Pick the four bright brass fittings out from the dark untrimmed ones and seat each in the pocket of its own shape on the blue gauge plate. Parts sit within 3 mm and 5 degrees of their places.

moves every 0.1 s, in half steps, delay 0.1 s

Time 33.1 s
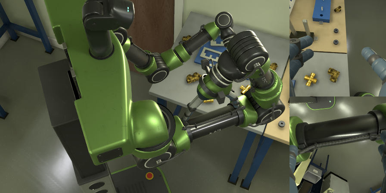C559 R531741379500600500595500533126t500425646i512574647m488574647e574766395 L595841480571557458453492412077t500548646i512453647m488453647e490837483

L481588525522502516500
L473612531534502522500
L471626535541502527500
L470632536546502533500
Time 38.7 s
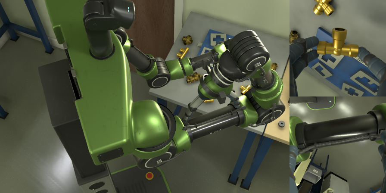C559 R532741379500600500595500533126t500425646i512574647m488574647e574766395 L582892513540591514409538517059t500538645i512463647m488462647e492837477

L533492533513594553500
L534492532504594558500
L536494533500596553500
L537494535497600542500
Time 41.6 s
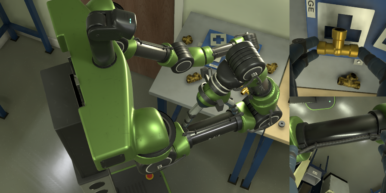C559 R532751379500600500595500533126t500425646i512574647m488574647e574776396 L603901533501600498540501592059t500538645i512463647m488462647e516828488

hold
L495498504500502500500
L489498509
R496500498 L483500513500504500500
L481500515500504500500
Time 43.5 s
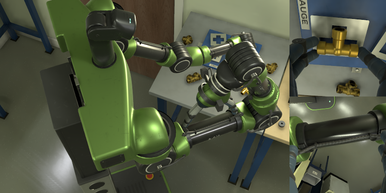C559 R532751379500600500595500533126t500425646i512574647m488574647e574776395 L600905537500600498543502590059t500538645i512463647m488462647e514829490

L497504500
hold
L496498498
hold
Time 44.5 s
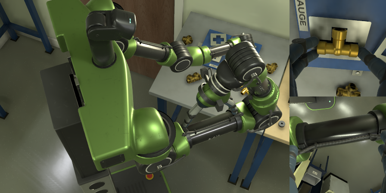C559 R532751379500600500595500533126t500425646i512574647m488574647e574776395 L600906537500600498543502590060t500539645i512462647m488462647e515828490

Lt500504500i500496500m500496500
Li500496500
Lm500498500
hold
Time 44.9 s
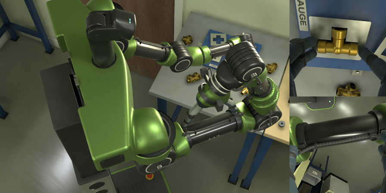C559 R532751379500600500595500533126t500425646i512574647m488574647e574776395 L600906537500600498543502590068t500543645i512458647m488458647e515828490

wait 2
L497482500
L498466494
L498452471499508498500
L498448441498516497500
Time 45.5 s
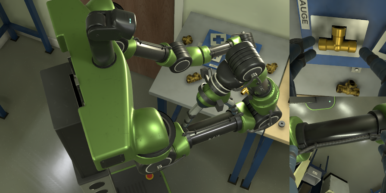C559 R532751379500600500595500533126t500425646i512574647m488574647e574776395 L600903536500600498543501590069t500543645i512457647m488458647e514829490

L497460404498526497500
L497478374496534495500
L497496361495540496500
L498506366494538495500
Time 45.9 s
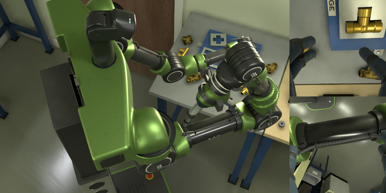C559 R531751379500600500595500533126t500425646i512574647m488574647e574776395 L600897520502600497557502582069t500543645i512457647m488458647e507837483

L498510386496532495500
L499512410496522495500
L499510440498514497500
L498506464
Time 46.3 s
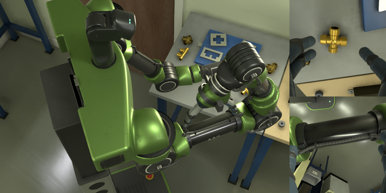C559 R532751379500600500595500533126t500425646i512574647m488574647e574776395 L600899501504600494570501571069t500543645i512457647m488458647e501842475

hold
hold
hold
hold
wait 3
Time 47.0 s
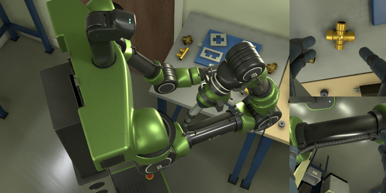C559 R532751379500600500595500533126t500425646i512574647m488574647e574776395 L600900498504600494572502570069t500543645i512457647m488458647e500843474

hold
L498512504
L499528508500498500500
L499544508
L498552507503498500500t500496500i500504500m500504500
L497544502t500495500i500505500m500505500
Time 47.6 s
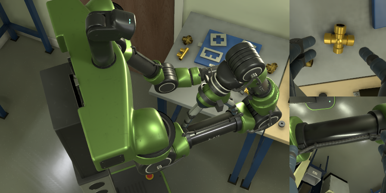C559 R532751379500600500595500533126t500425646i512574647m488574647e574776395 L600904499504600494571502570069t500543645i512457647m488458647e501843474

L497532500t500495500i500505500m500505500
L497516500t500495500i500505500m500505500
Lt500495500i500505500m500505500
Lt500495500i500505500m500505500
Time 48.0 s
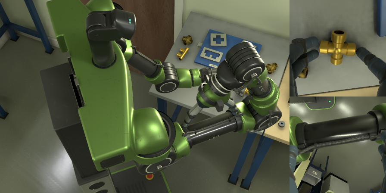C559 R532751379500600500595500533126t500425646i512574647m488574647e574776395 L600910500503600495571501571058t500538645i512463647m488463647e501842474

Lt500495500i500505500m500505500
Lt500497500i500502500m500502500
Lt500492499i500506499m500506499
Lt500487497i500510498m500510498
Lt500487497
Lt500486497i500512498m500512498
hold
L497488500
L497472500499498498500
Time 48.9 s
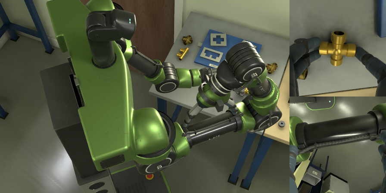C559 R532751379500600500595500533126t500425646i512574647m488574647e574776395 L600911500503600495571501571051t500534645i512466647m488466647e501842474

L495446514499494498500
L486424538500486500500
L473424573500478500500
L461446613501470502500
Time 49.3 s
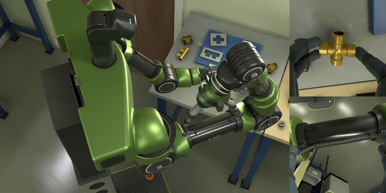C559 R532751379500600500595500533126t500425646i512574647m488574647e574776395 L600904502504600494568501573051t500534645i512466647m488466647e500843475

L451472641500464503500
L445490655500458503500
L443496659500456500500
L443498659500454500500
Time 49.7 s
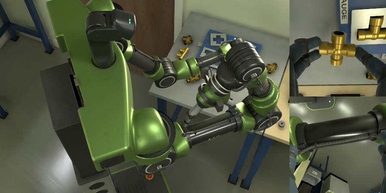C559 R532751379500600500595500533126t500425646i512574647m488574647e574776395 L593897523504600495553502585051t500534645i512466647m488466647e499842482

L445498658500454500500
L445496658503456500500
L445498655503460500500
L446498650503464500500
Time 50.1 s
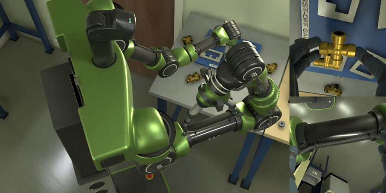C559 R532751379500600500595500533126t500425646i512574647m488574647e574776395 L584898551505600496528503596051t500534645i512466647m488466647e501838493

L454504631500470500500
L464516601500476500500
L474522565
L486520531503492500500
